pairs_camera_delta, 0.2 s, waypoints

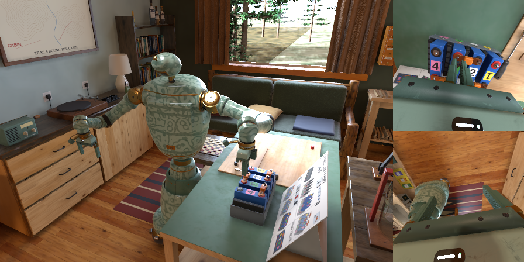R -632 136 1560, 5 87 49, -93 -14 33, 110. L 208 176 1130, 3 91 41, 44 -38 81, 9. Base. Camera 802, -2 -91 -41

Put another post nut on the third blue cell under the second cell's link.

R: position x=+0 y=+0 z=+0 rotation rx=+0.1 ry=+0.0 rz=+0.0 | L: position x=-1 y=+7 z=+1 rotation rx=+0.1 ry=+0.0 rz=+0.0 grip=-9 | base forward=+0 left=+0 turn_left=+0.0
